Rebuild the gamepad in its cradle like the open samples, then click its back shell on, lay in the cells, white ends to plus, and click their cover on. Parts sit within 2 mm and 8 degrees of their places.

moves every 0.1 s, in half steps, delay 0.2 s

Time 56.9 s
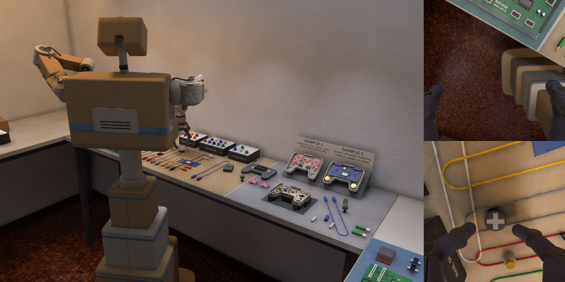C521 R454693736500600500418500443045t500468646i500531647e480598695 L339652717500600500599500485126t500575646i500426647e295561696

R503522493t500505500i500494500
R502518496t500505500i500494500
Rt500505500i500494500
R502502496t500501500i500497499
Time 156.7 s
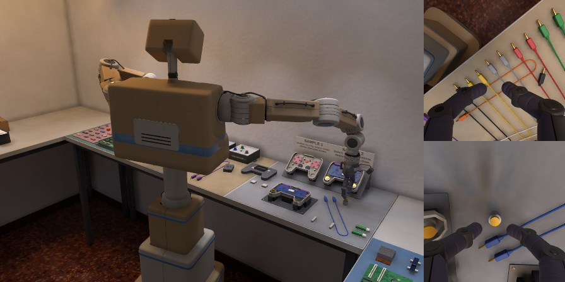C521 R639690585500600500438500421031t500476646i500524647e598593559 L421667691500600500472500596018t500518646i500483646e372576687

hold
hold
R497508502t500505500i500495500
R496518505
R497522502t500506500i500495500
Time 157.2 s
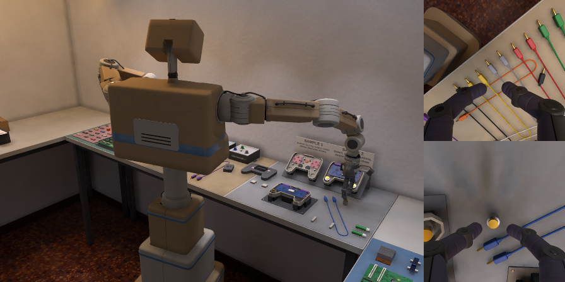C521 R639690585500600500438500421031t500476646i500524647e598594558 L421667691500600500472500596018t500518646i500483646e372576687

R497516502t500505500i500495500
R497508499t500505500i500495500
Rt500505500i500495500
Rt500505500i500494500
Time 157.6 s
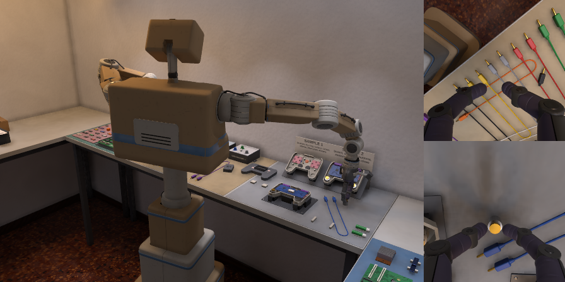C521 R639695586500600500438500421017t500484646i500517647e598596561 L421667691500600500472500596018t500518646i500483646e372576687

Rt500501500i500499500
Rt500502499i500496498
hold
Rt500504498i500494498
Ri500495499
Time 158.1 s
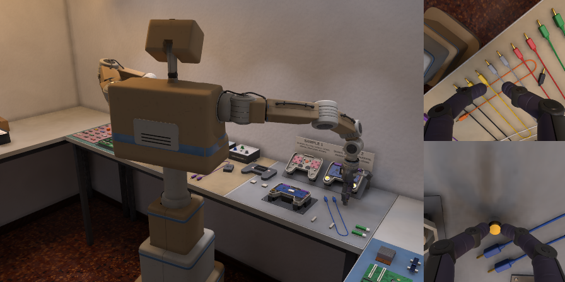C521 R639695586500600500438500421012t500486647i500515647e598596561 L421667691500600500472500596018t500518646i500483646e372576687

R496494498
R496488498
R494478499
R485460496
